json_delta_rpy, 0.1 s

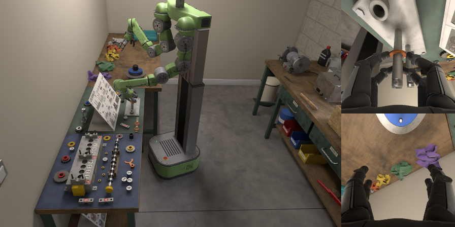R 282 -571 1113, 17 -34 -93, 88 47 -1, 126, tips 18 -74 147, 18 74 147, -18 74 147, -18 -74 147. L 402 11 907, -47 -39 -79, 64 -77 0, 32, tips 18 24 146, 18 -25 146, -18 -13 143, -18 13 144. Base. Camera 849 1705 2023, -34 -74 -58, -92 39 5

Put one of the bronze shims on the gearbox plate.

{"left": {"position": {"x": 0.0, "y": -0.1, "z": -13.7}, "grip": 0.14}}
